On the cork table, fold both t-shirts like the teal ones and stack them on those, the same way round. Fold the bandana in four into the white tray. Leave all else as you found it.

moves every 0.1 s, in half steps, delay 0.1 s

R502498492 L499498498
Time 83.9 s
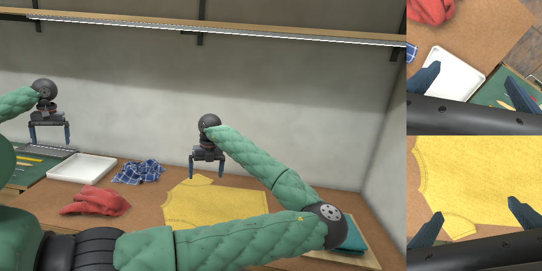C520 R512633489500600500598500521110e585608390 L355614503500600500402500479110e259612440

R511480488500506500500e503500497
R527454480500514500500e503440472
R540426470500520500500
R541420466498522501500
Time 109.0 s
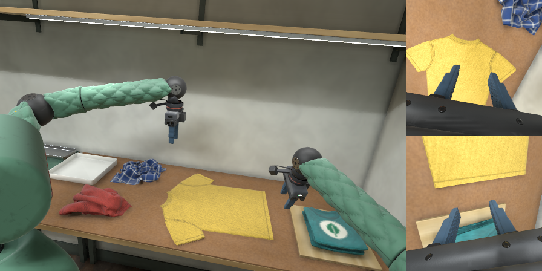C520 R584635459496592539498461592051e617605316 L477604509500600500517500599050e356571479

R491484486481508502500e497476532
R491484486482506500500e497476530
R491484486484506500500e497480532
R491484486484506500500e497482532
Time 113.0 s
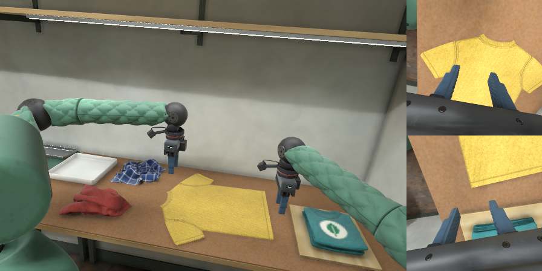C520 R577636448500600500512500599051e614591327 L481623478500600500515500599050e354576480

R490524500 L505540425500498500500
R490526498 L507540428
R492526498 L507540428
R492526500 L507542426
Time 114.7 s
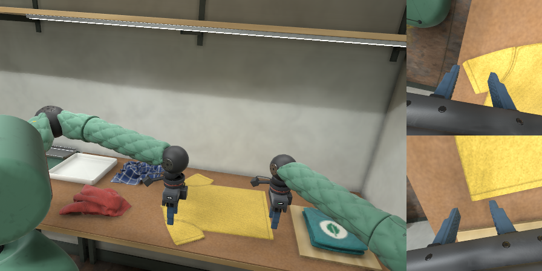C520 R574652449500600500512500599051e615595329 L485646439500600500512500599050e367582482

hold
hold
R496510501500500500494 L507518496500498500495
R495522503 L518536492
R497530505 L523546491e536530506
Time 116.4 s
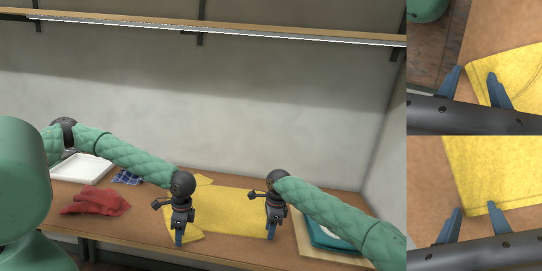C520 R573667451500600500511500599045e615598332 L492666437500600500511500599045e377593484

R498502500 L498502500
R498504500 L498506500
R498502500
hold
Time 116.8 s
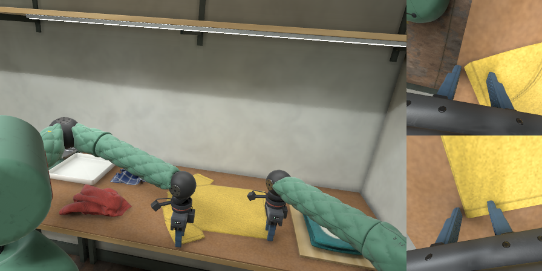C520 R573668451500600500511500599045e615598332 L492667437500600500511500599045e377593484

hold
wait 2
R498500500 L499500498
R498502500 L499504498
R499502498
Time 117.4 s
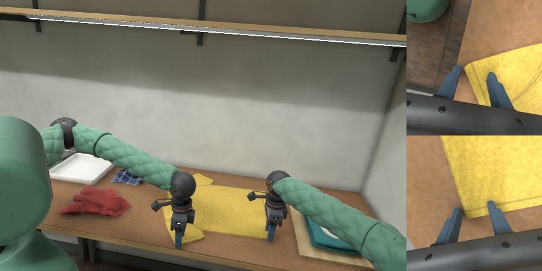C520 R573668451500600500511500599045e615598332 L492668437500600500511500599045e377593484

hold
hold
hold
L498500500
L498502500
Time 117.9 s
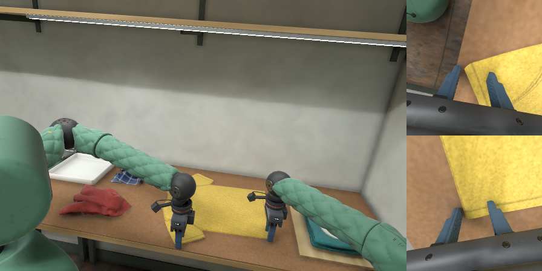C520 R573668451500600500511500599045e615598332 L492668437500600500511500599045e377594484

hold
hold
R499500506500500500485 L499500506500500500485
R500500510 L500500510
L498500508
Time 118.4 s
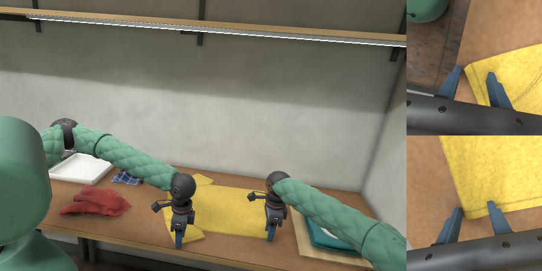C520 R573668452500600501511499599038e615598332 L493669437500600500511499599032e377594484

R498500501498500500500 L498500501
hold
hold
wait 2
R499500504500500500490 L499500506500500500490
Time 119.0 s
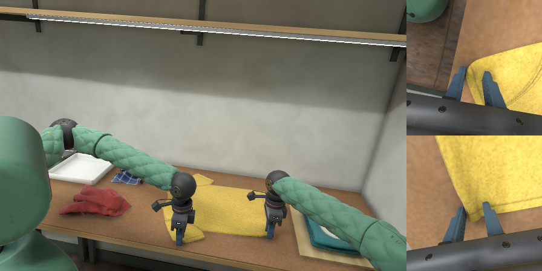C520 R573668452500600500511500599029e614598334 L493669438500600500511500599029e377594484

R500500510500500500490 L500500510500500500490
R500500508500500500490 L500500508500500500490
R498500501500500500495 L500500502500500500495
hold
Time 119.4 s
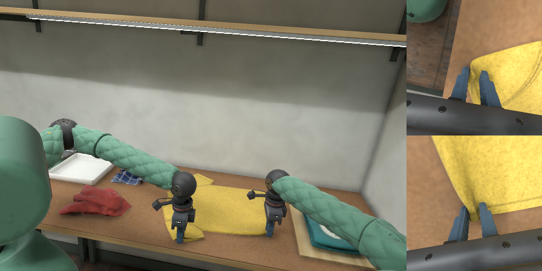C520 R574668454500600500510500599015e614598335 L493669440500600500511500599019e377595484

L498500500
hold
hold
R499500504498500500485 L499500504500500500485
R500500508 L500500508
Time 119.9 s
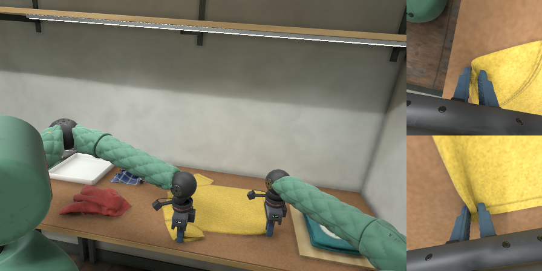C520 R574668454500600500510500599005e614598335 L493669440500600501511499599005e377594484

R499500506500500500500
L497500503
L498500501
hold
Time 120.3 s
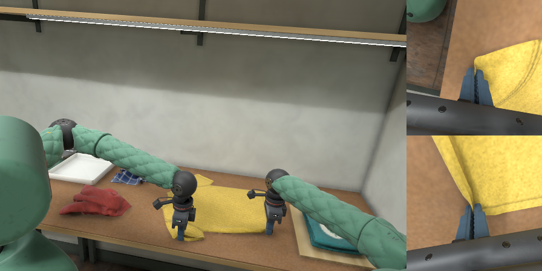C520 R574668455500600500510500599003e614598336 L493669441500600501511499599003e376595484

hold
R499492504 L499476506498500500500e498490500
R499484506498500500500 L499454514
R499478506 L499442520498500500500
R499476506496500499500 L499448522498500501500
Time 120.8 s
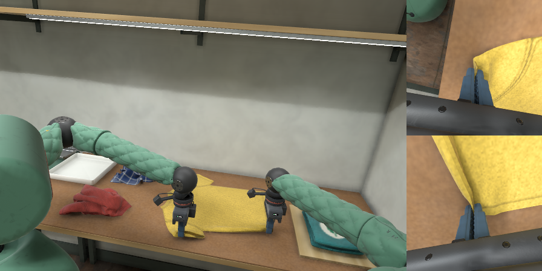C520 R574667456500600499510501599003e614597337 L493664443500600500511500599003e375592484

R499476506496500501500 L502448527496500501500
R498478508494500501500 L503450530494500501500
R500482510492500500500 L502454533492500500500
R499480512492500500500 L501456537492500500500
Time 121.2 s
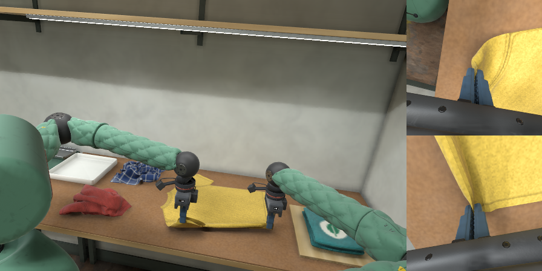C520 R574663458499600496510504599003e613595340 L494654448500600496511504599003e373589484

R499482512492500500500 L501460539490500500500e498500500
R499482512489500502500 L503462542489500502500
R499482512487500501500 L502464544489500502500
R499484512489500502500 L503470542489500502500
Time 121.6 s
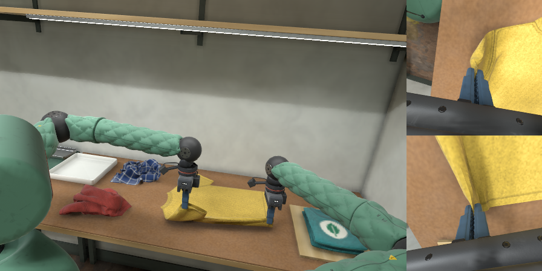C520 R574660461499599489510511599003e612593345 L495646457499599489511511599003e371587483

R498490508494500501500 L500482527
R498494501 L498492508498500500500
hold
hold
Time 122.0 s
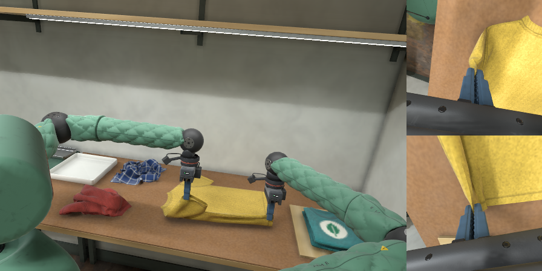C520 R575659463498599484510516598003e610592349 L495642463498599484511516598003e370588484

hold
hold
L498500500
hold
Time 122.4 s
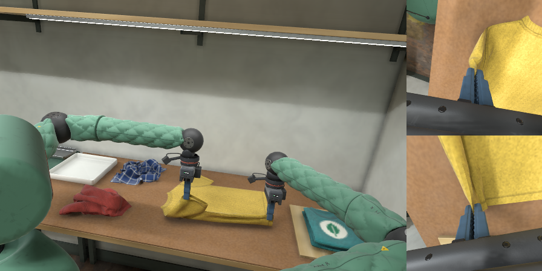C520 R575658463498599484510516598003e610592349 L495642463498599484510516598003e370588484

L496498499
hold
hold
hold
R499494506494500501500e491494529 L501488521494500501500
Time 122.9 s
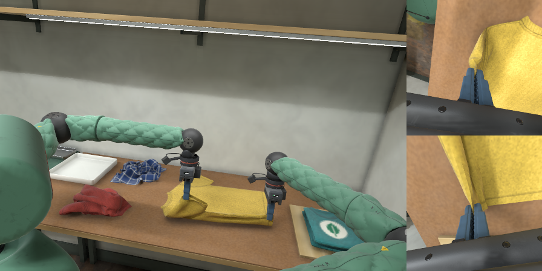C520 R575658462498599484510516598003e610592349 L495642463498599484510516598003e370588484

R499490512488500499500e486490544 L503482542489500502500
R500488518486500499500e481490553 L502482552485500501500
R500492516485500501500 L503488550485500501500
R501490515485500501500 L505492550487500501500
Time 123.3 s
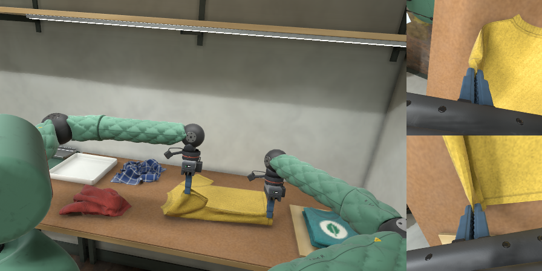C520 R575657465498597478510522597003e608590355 L496640470498597477510523597003e371590484

R499490514487500501500 L505494550487500501500e524516502
R498494516487500501500 L503500550487500501500e526520502
R499498514485500501500 L503504550487500501500e528528503
R499500514487500501500 L503512548487500501500e530536503
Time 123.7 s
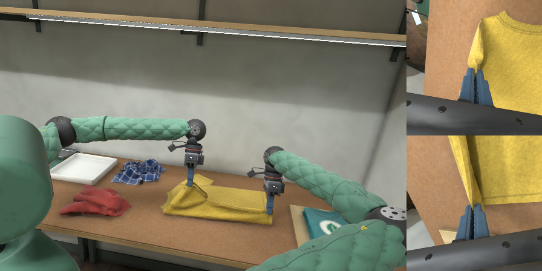C520 R575656468496595468510532594003e605589363 L497639482497595468510532594003e373593484

R501500515487500501500 L503516548489500502500e533532501
R499500514487500501500 L502518544489500502500e531534501
R499500512490500500500 L503522542490500500500e537530500
R500502510490500500500 L503526540490500500500e533536500
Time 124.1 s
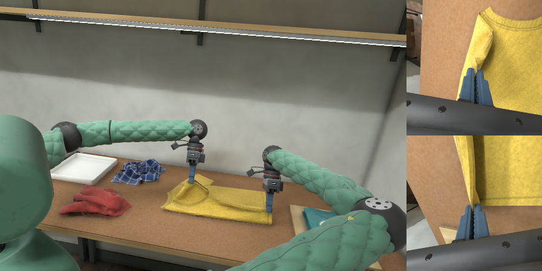C520 R576657472495591459509541591003e602589370 L498643492495591459509541591003e377598485

R500506510492500500500 L501528537492500500500e537538500
R500506510492500500500 L502532535494500501500e537532499
R498510508494500501500 L501538531494500501500
R498510508494500501500 L502538527496500501500
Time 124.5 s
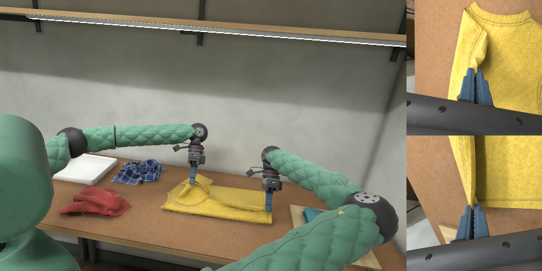C520 R576659474495588453509547588003e600590376 L499649500495588453509547588003e381603485

R498508508 L500538525496500501500
R499510506498500500500e486508532 L500542518
R499510504498500500500 L498540516
L498522508
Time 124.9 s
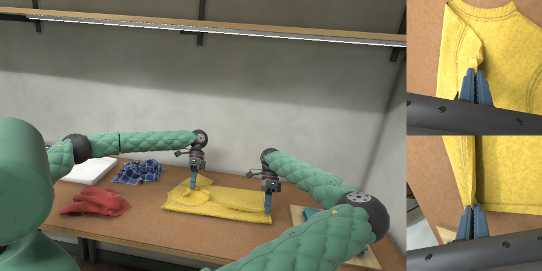C520 R576662476495587451509549586003e598591379 L500659506494587450509550586003e385609485

L498510501
hold
hold
hold
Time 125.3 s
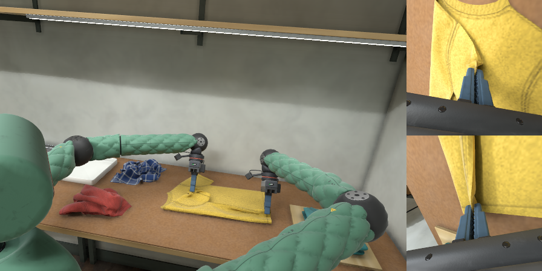C520 R576663477495587450509550586003e598591380 L500662507494587451509550586003e386611485

hold
R498496501500500502527 L498494500500500502527
R498494501501502504500 L500492502499502504500
hold
R500494502500500502500 L498496501
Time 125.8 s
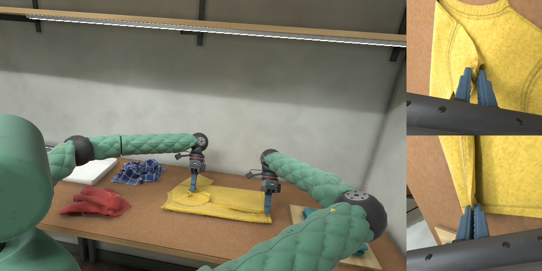C520 R576663477493587451509550586008e598591380 L500662508493587450509550586022e387610485

R499490514 L497492514
R499482529 L497484528502500500500
R501476537504500499500 L501476537504500499500
R504468542509500498500 L503468542509500498500
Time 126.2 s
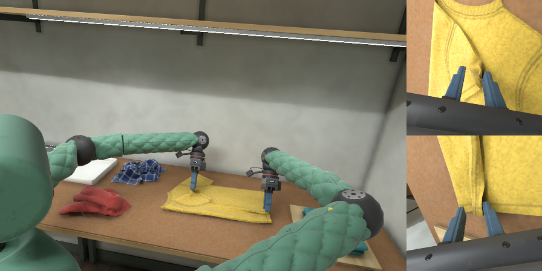C520 R577661480492586450508550586030e596592383 L500660511492587451509550586030e389610484

R505454546517500496500e476486531 L502458544517500498500
R504446544524500495500 L501452541523500497500e525462491
R501458529517500498500 L500462525517500498500e520476492
R500482510 L498482508509500498500e521496497
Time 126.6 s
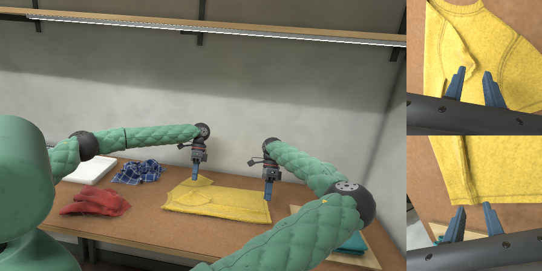C520 R578653490494592460509540591030e594587385 L502653520494591460510541591030e391603483

hold
hold
hold
hold
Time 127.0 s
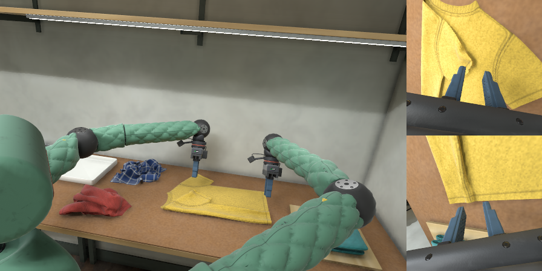C520 R578652492494592462509538592030e593587386 L502652522494593463510537592030e391601483

R495492495
R495494495 L497494495
hold
hold
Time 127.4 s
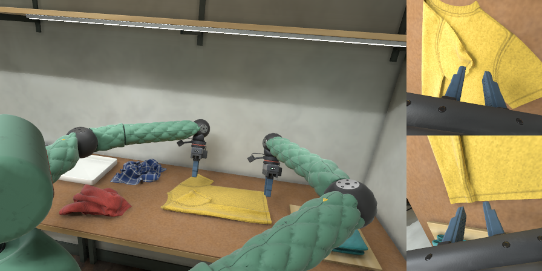C520 R578651491494593463509538592030e594587385 L502651521494593463510537592030e391601483

hold
R500490508507500497515 L497488505505488503515
R502482519511500496500 L497480512511476505500
R502478525513500497500 L497476514513470505500
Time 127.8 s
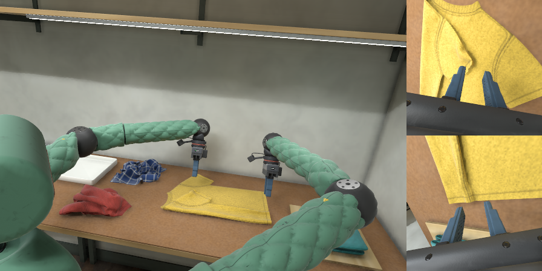C520 R579651493495594465510535593044e594587385 L502650522495594465504535594032e391600483

R502482525513500499500 L497478514513470505500
R504484526515500499500 L498478516515470506500
R504484526515500497500 L498478516515470506500e514482495
R504482526513500497500 L497478514513470505500e515482495
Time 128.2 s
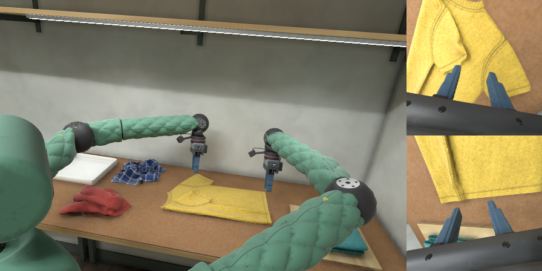C520 R580648498496597475510526596045e593586385 L502646526498597474482525595045e388596483

R504480526513500497500 L496476516513470505500
R503482523513500497500 L496480516515472506500
R503484523513500499500 L498480516515470506500
R503490523511500498500 L498488516512470503500
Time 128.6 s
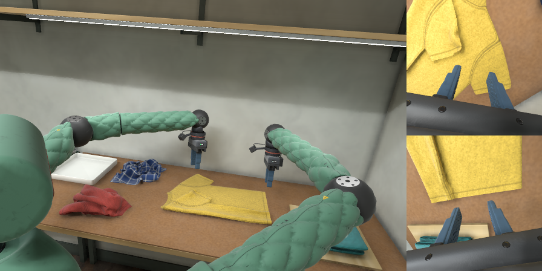C520 R581644504498599484510517598045e593585386 L501642529498599484460514591045e388590482

R501498521508500500500e485510529 L500500518510468500500
R499504520506500499500e482508531 L499506520509468498500
R502502519504500499500 L499506520509468498500
R502502519504500499500 L499504520509468498500e517506498
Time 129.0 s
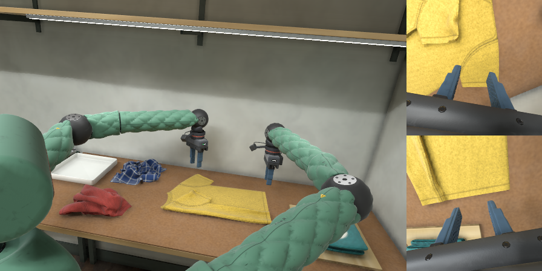C520 R582645509498599489510511599045e592585387 L502642534501600491440508580045e387588482

R501502521504500499500 L499504520509468498500e521506499
R501502521504500499500 L500504518509468498500e519508498
R499500520507500497500 L499506520509468498500
R500500518 L499506520509468498500
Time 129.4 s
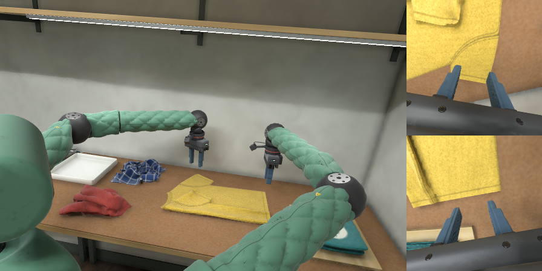C520 R583646514498600492510509599045e590585390 L502644538503600498423504564045e387587482

R502500519504500499500 L499506520509468498500
R501502521506500499500 L499506520511466498500
R501504521506500499500 L499506520511468498500
R502504519504500499500 L500504518509468498500e528506496
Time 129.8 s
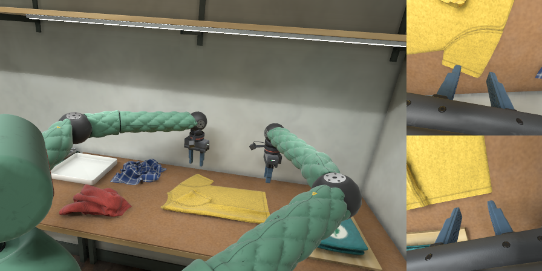C520 R583647518499600496510504599045e589587392 L503646543504600505410501543045e387586482

R502502519504500499500 L497504520509468498500
R499500520504500499500 L497504520509468498500
R500500518504500499500 L498504518509470498500
R499500512504500499500 L499502512506480499500
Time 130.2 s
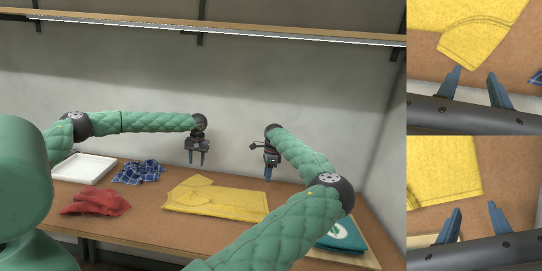C520 R584648523499600498510502599045e587588395 L503648548503599512402500521045e388585481

hold
hold
hold
hold
hold
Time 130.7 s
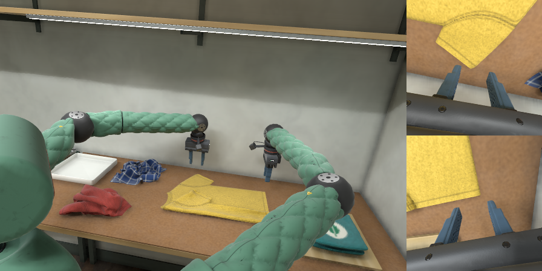C520 R584649524500600500510500599045e587589396 L503648549502599514401500515045e389585481

L498498500
R498498500 L498498500
hold
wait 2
R493520496e487514520 L497522503492500500500
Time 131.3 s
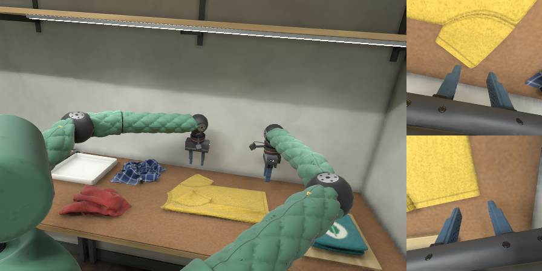C520 R584649524500600500510500599045e587589396 L503649549502599514401500515045e389585481

R489544493e492526519 L498546510483500502500
R487558493 L499560512481500502500
R487556493 L500556510483500502500
R491540494 L499542504489500502500
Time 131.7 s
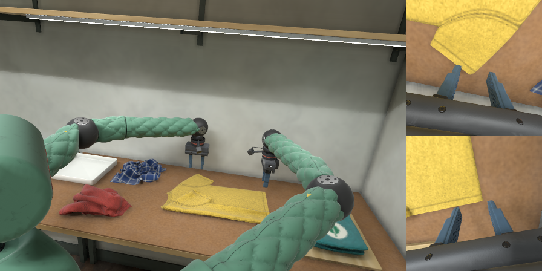C520 R583657523500600500510500599045e587591396 L503657551501600505401500515045e394592481

R495524495 L496526499
R497518497 L496518499
R497518497 L496518499e531526497
R498512500 L498512500
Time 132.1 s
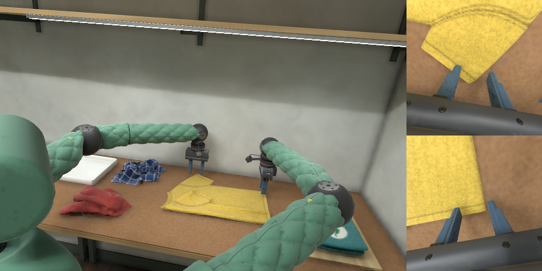C520 R582665523500600500510500599045e588595396 L503664552500600500401500515045e396598482

hold
hold
L497496497
hold
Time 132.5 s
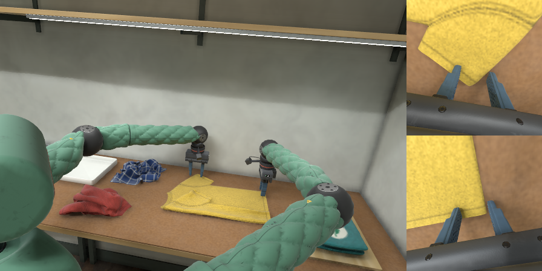C520 R582667523500600500510500599045e588596396 L503666552500600500401500515045e397598482

hold
R499500498 L499502498
R499504498 L499506498
R499506498 L498508500
R498504500 L496508499
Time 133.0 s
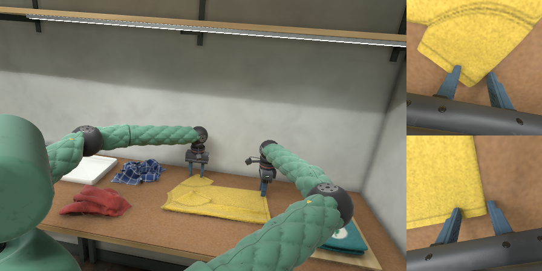C520 R582668523500600500510500599045e588596396 L503667552500600500401500515045e397599482

hold
R497500497
Re487510520
hold
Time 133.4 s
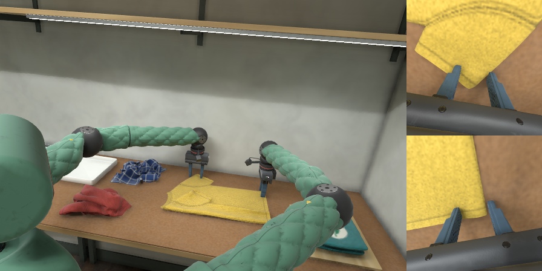C520 R582668523500600500510500599045e588597396 L503668552500600500401500515045e397599482

R498500500
R499500498500500500485 L499498498500500500490
R496500493 L500498498500500500490
R495500486 L505500497500500500490
